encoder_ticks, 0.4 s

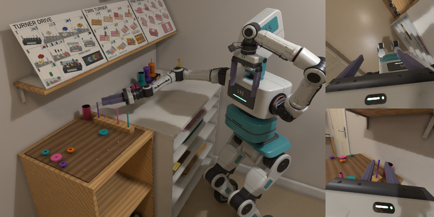R joints 79 54 -83 81 3 -42 -95, 767 -428 145, 96 -26 -14, -26 -97 0, 36. L joints 162 30 -108 92 -27 109 -117, 275 134 351, 0 0 -100, 0 -100 0, 128. Torso joints 247. Base. Camera 1142 981 876, -42 -77 -48, -88 47 0
2948,2664,1107,2975,2085,1568,962,36,3894,2385,821,3094,1737,3287,719,128,247,0,0,2048

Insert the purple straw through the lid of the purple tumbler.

2947,2661,1107,2967,2084,1579,962,36,3894,2385,821,3094,1737,3287,719,128,247,0,0,2048
